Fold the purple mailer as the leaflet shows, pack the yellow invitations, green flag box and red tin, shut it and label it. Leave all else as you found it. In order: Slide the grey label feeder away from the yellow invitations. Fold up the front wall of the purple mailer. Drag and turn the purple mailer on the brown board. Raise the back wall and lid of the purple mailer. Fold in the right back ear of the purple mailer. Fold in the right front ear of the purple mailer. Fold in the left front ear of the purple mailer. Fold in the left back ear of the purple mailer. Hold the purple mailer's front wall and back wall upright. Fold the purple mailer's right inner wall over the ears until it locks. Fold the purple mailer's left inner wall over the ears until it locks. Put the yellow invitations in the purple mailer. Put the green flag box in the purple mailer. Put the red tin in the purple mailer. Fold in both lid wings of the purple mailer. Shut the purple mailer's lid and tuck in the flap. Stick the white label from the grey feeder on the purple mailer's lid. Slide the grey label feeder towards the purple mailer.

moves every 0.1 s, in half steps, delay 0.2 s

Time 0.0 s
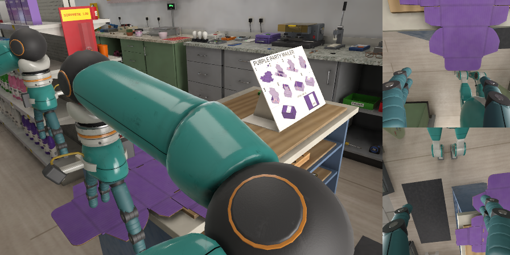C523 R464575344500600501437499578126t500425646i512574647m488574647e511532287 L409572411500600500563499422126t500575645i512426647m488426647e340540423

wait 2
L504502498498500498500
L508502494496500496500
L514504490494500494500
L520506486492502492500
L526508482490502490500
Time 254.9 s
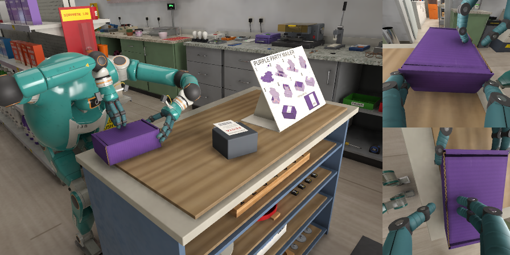C523 R424598502519598492559482422039t500471646i512528647m488528646e359551456 L453609504429547448441500580126t500574645i512425645m488426646e483587608

hold
hold
R498494502
R498476502m500498501
R500450500m500500501 L504500504500498500500
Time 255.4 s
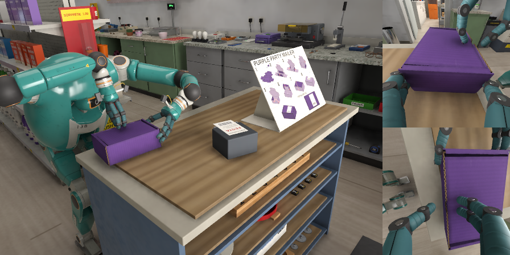C523 R424599502519598492559482422039t500471646i512528647m488527646e359551456 L453609504429547448441500580126t500574645i512425645m488426646e483587608

R502430498m500502501 L508500506500496500500
R500446500m500502500 L512500508500496500500
R500476500m500502500 L516500510500494500500
L514498510500494500500
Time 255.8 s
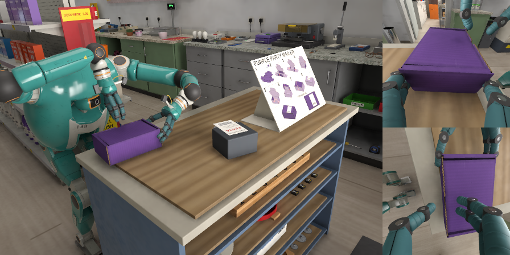C523 R424587502519598493559483421039t500471646i512528647m488526647e359545457 L454609504430547446439500580126t500575645i512425645m488426646e483587610

L514498510500494500500
L510498506
L504500504500498500500
hold
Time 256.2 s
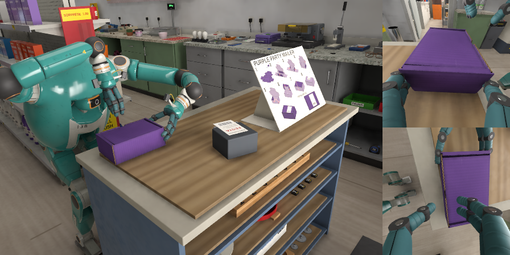C523 R424586502518598493560483421039t500471646i512528647m488528647e359545457 L457609507432547444436500577126t500575645i512425645m488426646e484587613

hold
Lt500471507i500521507m500529507
Lt500487504i500509504m500513504
Lt500501500i500500501m500499500
Lt500501500i500499500m500498499
L500500500t500502500i500498500m500497499
Lt500502499i500498499m500496498
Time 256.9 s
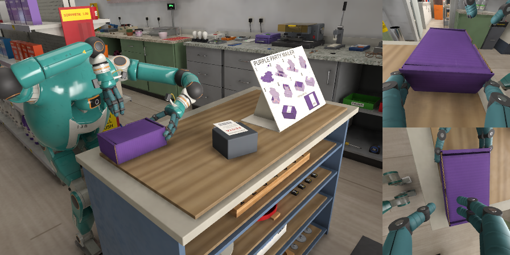C523 R424586502518598493560483421039t500471646i512528647m488528647e359545457 L457609507432547443436500577126t500577644i512422644m488425646e484587613

Lt500507495i500493495m500491494
Lt500513491i500489492m500489493
Lt500510493i500491493
Lt500505497i500495497
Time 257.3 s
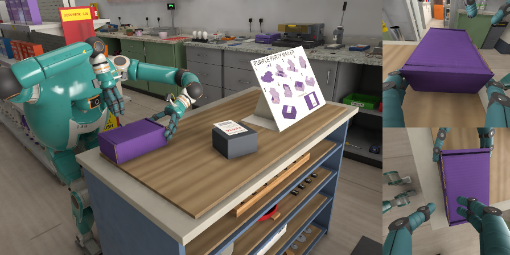C523 R424586502518598493560483421039t500471646i512528647m488528647e359545457 L457609507432547443436500577126t500584640i512416641m488417641e484587613

Li500500499
Li500501501
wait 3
L506498506
L516492514
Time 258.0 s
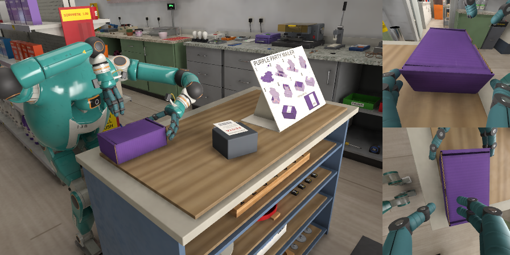C523 R424586502518598493560483421039t500471646i512528647m488528647e359545457 L457609507432547443436500577126t500589637i512412638m488412638e484587613

L530486522500500498500
L542478528502498494500t500496503i500503502m500504503
L558468524504498482500t500488507i500511507m500513507
L574460511504498464500t500486508i500513508m500515508
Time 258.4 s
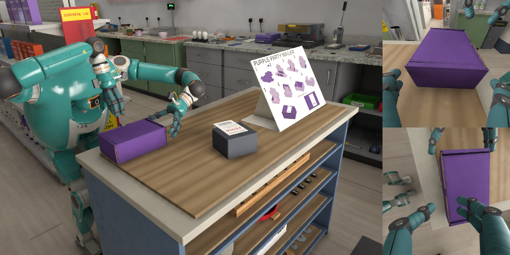C523 R424586502518598493560483421039t500471646i512528647m488528647e359545457 L462607510433548443436501577126t500589637i512412638m488412638e484585616

R500500500 L586454497506498450500t500487506i500513507m500514506e506430482
L592450491508498442500t500491503i500513504m500511503
L594448489510498438500t500494501i500512501m500511501
L594450489510496436500i500513500m500513500
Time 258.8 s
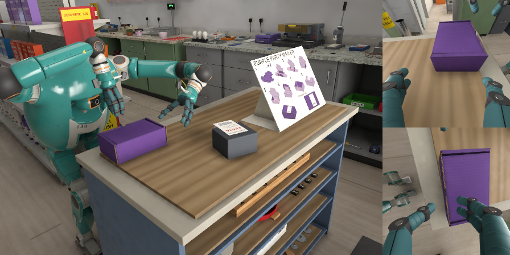C523 R424586502518598493559483421039t500471646i512528647m488528647e359545457 L476599512447563444436514576126t500577644i512423645m488425645e485575615

L592450489508496436500t500497500i500511500m500512500
L592452491508496438500t500493500i500512500m500512500
L594452491510496438500t500489500i500512500m500512500
L592454489510496438500t500489500i500512500m500512500e490458474
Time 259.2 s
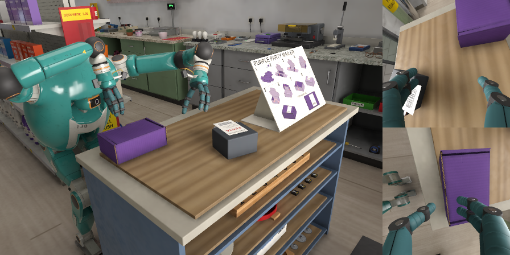C523 R424586502518598493560483421039t500471646i512528647m488528647e359545457 L500588509488584448449540576112t500570645i512440647m488441647e484560607

L564468492506498454500t500490500i500512500m500512500e492468488
L526486496t500491500i500512500m500512500e498490494
Lt500491500i500512500m500512500
Lt500491500i500512500m500512500
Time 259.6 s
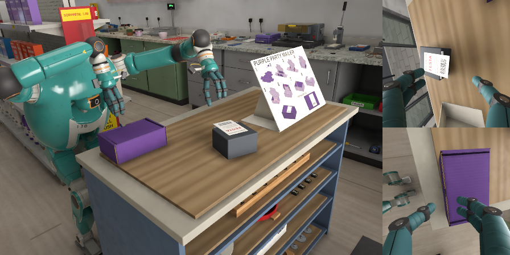C523 R424586502518598493560483421039t500471646i512528647m488528647e359545457 L517580508520585452464552577088t500558646i512452647m488454647e483553603

Lt500490500i500512500m500512500
Lt500490500i500512500m500512500
Lt500490500i500512500m500512500
Lt500489500i500505500m500505500
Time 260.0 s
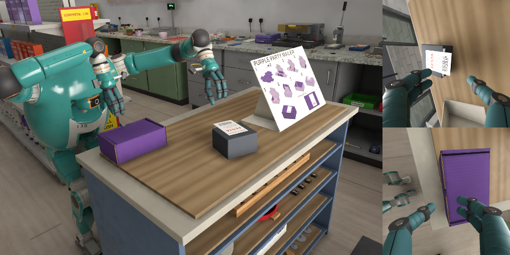C523 R424586502518598493560483421039t500471646i512528647m488528647e359545457 L517580508522585452465553577061t500546646i512468647m488469647e483554603

Lt500488500i500505500m500505500
L500502500t500488500i500503500
Lt500488500i500503500
Lt500495499i500505499m500505499
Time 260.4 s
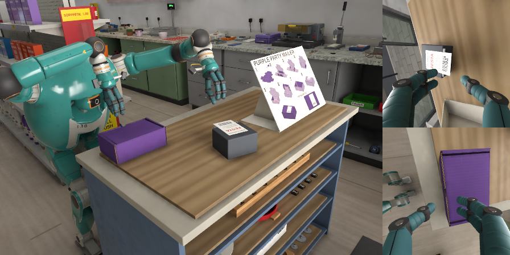C523 R424586502518598493560483421039t500471646i512528647m488528647e359545457 L517580508522585452465553577039t500533646i512476647m488477647e483554603

Lt500499500i500501500m500501500
Lt500496499i500502499m500502499
L500510498496500498500t500499500i500499500m500498500
L498538498486498492500t500497500i500501500m500501500
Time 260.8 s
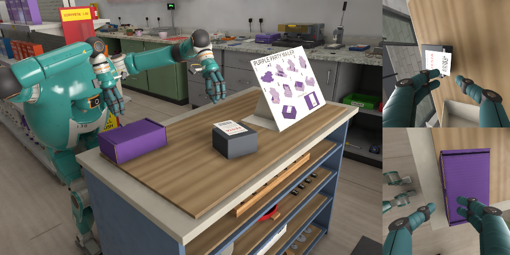C523 R424586502518598493560483421039t500471646i512528647m488528647e359545457 L517580508522585452465553577029t500526645i512480646m488481646e483554603

L498562498476498488500t500494498i500505499m500504499
L498570496474498488500t500490497i500508498m500507498e510544556
Re498498500 L498564490476500490500t500500501i500498501m500498501e506534542
L502552482484500492500
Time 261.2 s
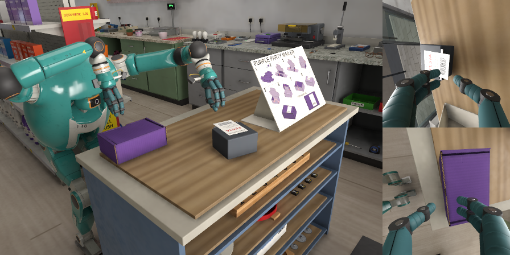C523 R424586502518598493560483421039t500471646i512528647m488528647e359545457 L517589507527577442467564570022t500521644i512482646m488482646e484559610

L508532476t500505502
L512522474i500497500
L514508474t500495500i500505500m500505500
L512502476
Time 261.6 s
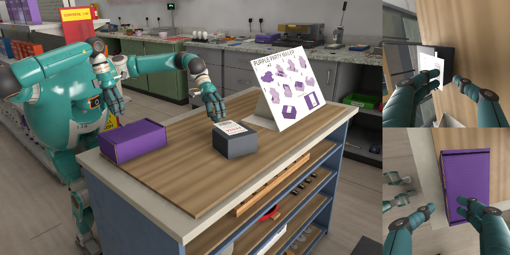C523 R424586502518598493559483421039t500471646i512528647m488528647e359545457 L519599502531570435470572563025t500522646i512479647m488480647e485566612

L510500482t500495500m500506500
L506498490t500495500i500506500m500506500
Lt500495500i500506500m500506500
Lt500495500m500506500
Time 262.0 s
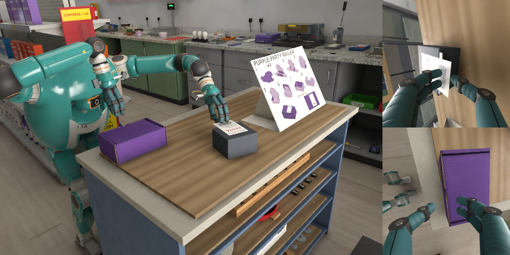C523 R424586502518598493560483421039t500471646i512528647m488528647e359545457 L521599498531570435470571563014t500516646i512485647m488486647e485567608

Lt500495500i500506500m500506500
Lt500495500i500506500m500506500
Lt500494499i500503499m500501499
Lt500497498m500504498
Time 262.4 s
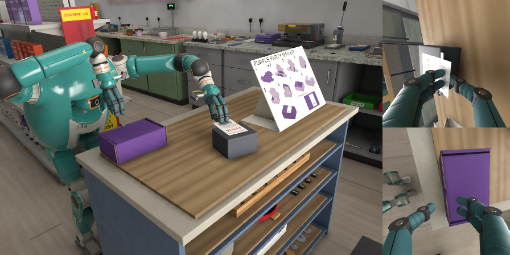C523 R424586502518598493560483421039t500471646i512528647m488528647e359545457 L520599498531570435470572563005t500512646i512490648m488490648e485567608

L502500496t500493497i500506497m500507497
L502492494500500500500t500495497m500508497
L502482494t500494498
L504474490t500495498i500505498
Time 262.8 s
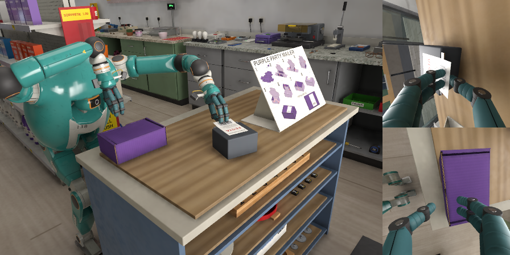C523 R424586502518598493560483421039t500471646i512528647m488528647e359545457 L521598498531570435470572563001t500510645i512492647m488492647e485566607

L506464488t500495498i500505498m500506498
L508456484t500494498i500505498m500506498
L508452484i500505498
L508448482t500493497i500506498m500507497
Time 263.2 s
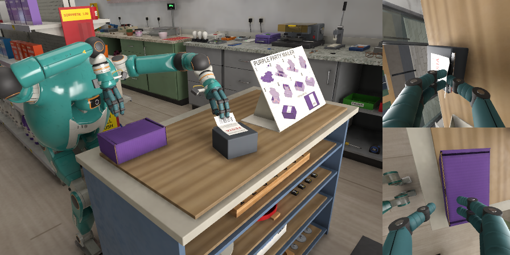C523 R424586502518598493559483421039t500471646i512528647m488528647e359545457 L522592495531570435470572563000t500508644i512494646m488494646e484565605

L508446486t500492497m500507497
L504440492t500491496i500508497m500508496
L502444496t500490495m500509496e494470486
L500468498i500510496m500510496e494480496
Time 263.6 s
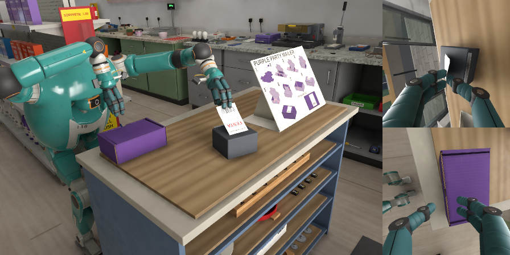C523 R424586502518598493560483421039t500471646i512528647m488528647e359545457 L523579492530570435470572563000t500507645i512494646m488494646e482559598

Lt500489495
L502502502t500488494i500511495m500510495
hold
L500498500
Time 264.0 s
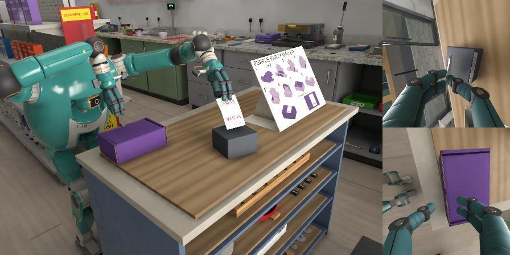C523 R424586502518598493559483421039t500471646i512528647m488528647e359544457 L523575492531570435470572563000t500507645i512494646m488495646e482556597

hold
hold
R512482456510498498500t500502500i500498500m500498500 L456496498496492494500
R521464412520496496500t500511500i500490500m500489500 L408492497494484488500
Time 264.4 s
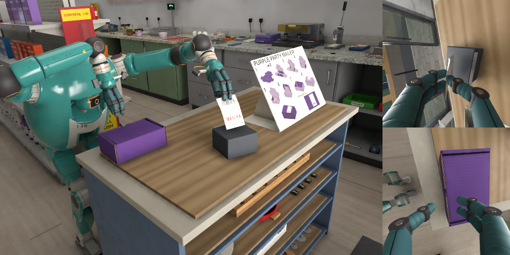C523 R424586502518598493560483421039t500471646i512528647m488528647e359544457 L523575492531570435470572563000t500507645i512494646m488495646e482556597

R521458392524494494500t500513500i500488500m500487500 L388492495492482486500
R521460392524490492500t500513500i500488500m500487500 L390492495492482486500
R519464392524486490500t500503499i500498499m500498499 L392494497492480486500e492480480
R515468390524482486500t500509497i500493498m500493498 L392492495490478484500
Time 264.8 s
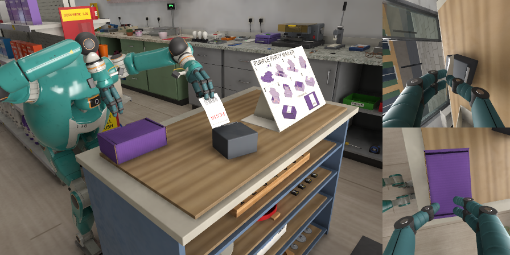C523 R429578482523597510563493423017t500483646i512518647m488517647e349548453 L502573491546562436470578555000t500507645i512494646m488495646e482554601

R509472390524476482500t500504500i500497500m500496500 L390492497490474484500
R505478394524468478500 L390492501488474484500
R501492412520458474500i500497501 L392498503490482490500
R500502434514452470500t500505498i500496499m500495498 L396506503492490500500e474490440
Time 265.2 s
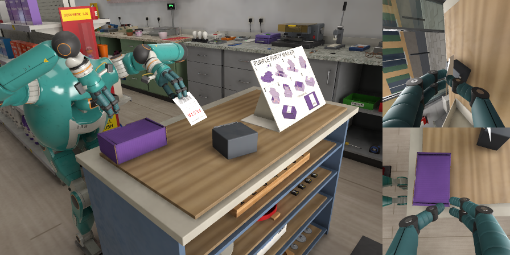C523 R431571459531589533576498434007t500488645i512513646m488512647e347553451 L479571492564550442472586543000t500507645i512494646m488495646e479551590

R500510464508448470500t500500499i500498500m500499500 L396510501496500508500
R502516490502446470500t500499500i500499500 L396512497500508514500
R506524516496444472500 L396510495502510514500
R508524534494444474500e520516504 L396508495502510512500e468496450
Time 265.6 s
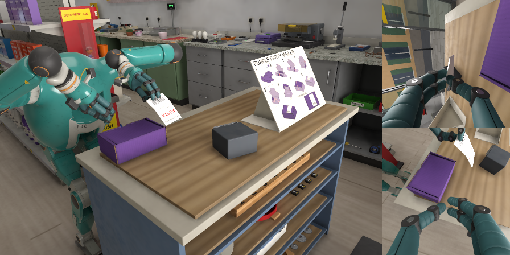C523 R431573450533579551593483467003t500490644i512511646m488510646e351558451 L456573492563550441468586539000t500507645i512494646m488495646e473550578

R512524552492442478500e526512508 L396506495502510512500e462488450
R518524564490442482500 L404506495502508512500e458470456
R525526576488442484500 L440504496e472470476
R527524576488446486500
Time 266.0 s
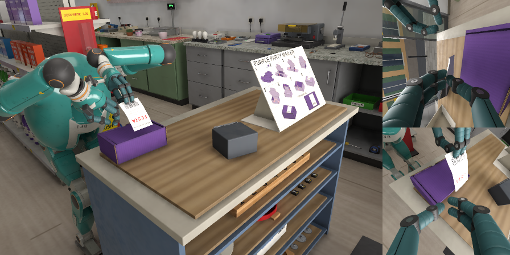C523 R433577459524577558594467504005t500488645i512511646m488510647e355560452 L436574491555556438464583543000t500507644i512494646m488495646e467549570

R518514550492466492500 L500500500
R506504518498488496500
hold
hold
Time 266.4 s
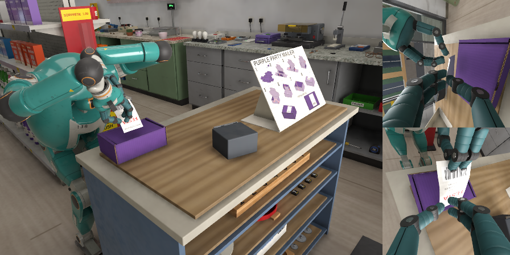C523 R437581471512580559585461536005t500488645i512511646m488510647e363563456 L431574491553557437463582543000t500507644i512494646m488495646e464545567

hold
hold
hold
L504514496
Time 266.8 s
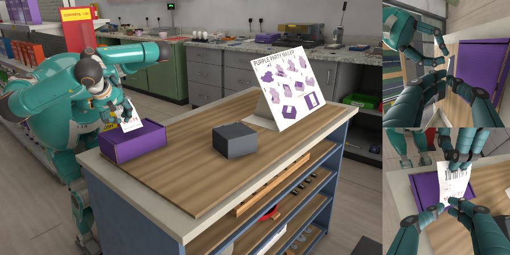C523 R437581471512580559585461535005t500488645i512511646m488510647e363563455 L431574491553557437463582543000t500507644i512494646m488495646e464545567

L508526494
R504502504 L506530496
R506504510 L502528500500502500500
R508508516 L496526506
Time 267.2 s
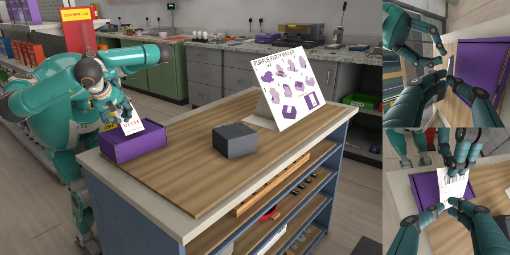C523 R437582471512580559585461535005t500488645i512511646m488510647e363563455 L432579490553557438463582543000t500507644i512494646m488495646e464548566

R512510520 L490524512
R512510522 L486526514
R512510522 L486526516
R512510520 L488526514e498504496
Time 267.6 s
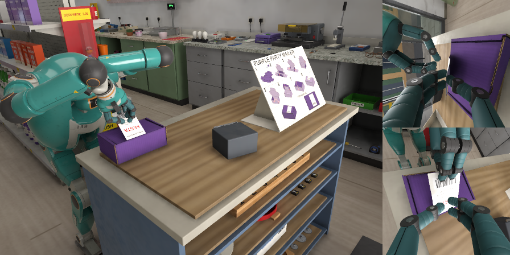C523 R439584475512580559585461535005t500488645i512511646m488510647e364565456 L431584492553557437463582544000t500507644i512494646m488495646e465551566

R512510520 L490526512e496492498
R512510522 L492526508e494484498
R512508520 L494528506e494492496
R508506512 L496530506
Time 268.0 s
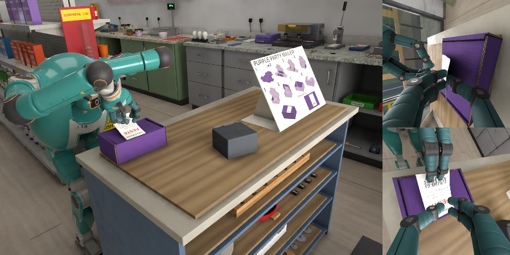C523 R442586480512580559585461535005t500488645i512511646m488510647e366566457 L428590495553557437463582543000t500507644i512494646m488495646e464551565

L496528504i500512494m500509496
L498516502
hold
L500500500
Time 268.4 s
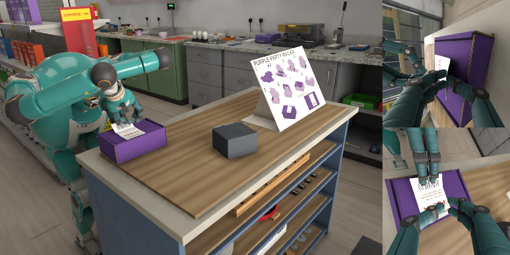C523 R443587481512580559585461535005t500488645i512511646m488510647e367566457 L428595496553557437463582544000t500507645i512495646m488495646e464553564

hold
hold
R494506506
R488514510
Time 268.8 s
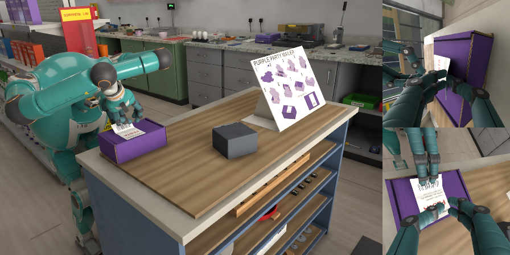C523 R443586482512580559585461535005t500488645i512511646m488510647e367566457 L428596496553557437463582544000t500507645i512495646m488495646e464553564

R486518512
R488516512
R488516512
R488516510
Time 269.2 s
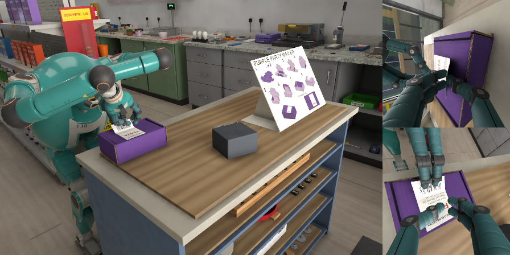C523 R441590484512580559585461535005t500488645i512511646m488510647e363569455 L428596496553557437463582544000t500507645i512495646m488495646e464553564

R490518508
R494516506
R498516504
R498516502
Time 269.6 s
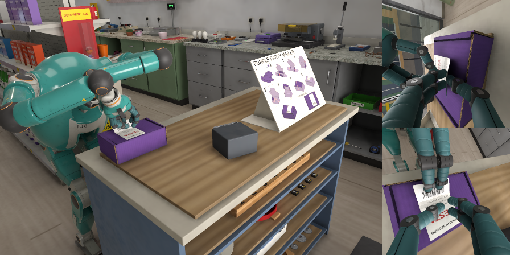C523 R439593486512580559585461535005t500488645i512511646m488510647e361571454 L428596496553557437463582544000t500507645i512495646m488495646e464553564

R498516502
R498514502
R498510502
R500508502
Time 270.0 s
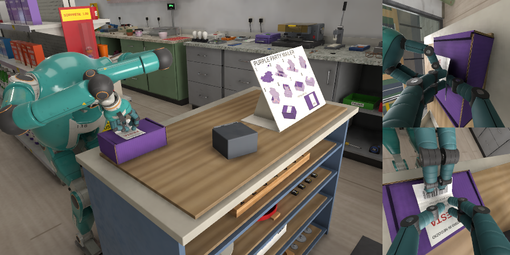C523 R438596486512580559585461535004t500490644i512511646m488510647e360573454 L428596496553557437463582544000t500507645i512495646m488495646e464553564

Rt500497502
hold
hold
R502508502t500496503
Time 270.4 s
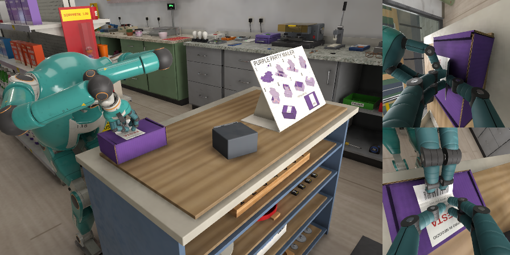C523 R438596486512580559585461535003t500491644i512511646m488510647e360573454 L428596496553557437463582544000t500507645i512495646m488495646e464553564

R502510502t500495503
R502512502
R502514502t500494503e496500498
Rt500493503
R502514502
Rt500491503
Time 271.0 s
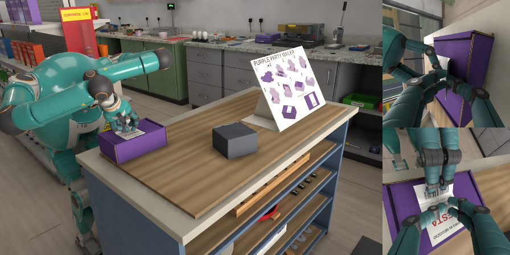C523 R438596486513580559585461535002t500491645i512511646m488510647e359573454 L428596496553557437463582544000t500507645i512495646m488495646e464553564

hold
Rt500490503
hold
Rt500490504 Lt500491496i500509496m500507497
Rt500489504 L500496500t500497499i500503499m500502499
Lt500501500i500499500m500499500
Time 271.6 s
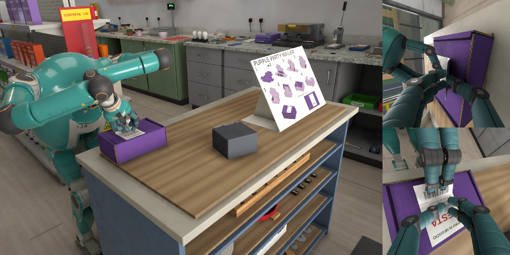C523 R438596486513580559585461535003t500491644i512511646m488510647e359573454 L428596496553557437463582544000t500507645i512495646m488495646e464553564

L502494498t500502500i500498500m500498500
Rt500488505 Lt500503500i500496500m500496500
L502496498t500503499i500495500m500495500
L502496498t500512499i500487500m500486500
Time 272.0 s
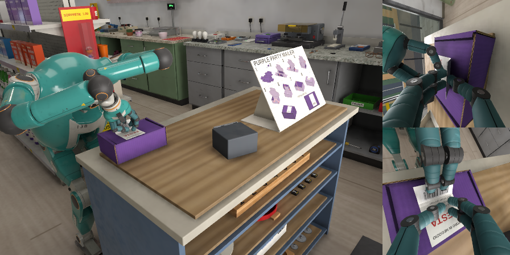C523 R438596486513580559585461535003t500490644i512511646m488510647e359573454 L428595495553557437463582544001t500511646i512493646m488493646e464553564

Rt500488505 L502496498t500518499i500485500m500485500
Rt500487504 L502498498t500518499m500487500
L502498498t500513499
Rt500487504 L502498498t500508499
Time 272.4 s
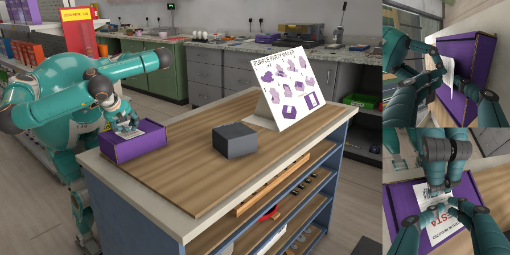C523 R438596486513580559585460535004t500490645i512511646m488510647e359572454 L428594495553557437463582543030t500527645i512479646m488479646e464552565

L502498500t500506500
L500498502t500504501
Rt500487504 L492500510t500502501
L486502518t500500501e494492496
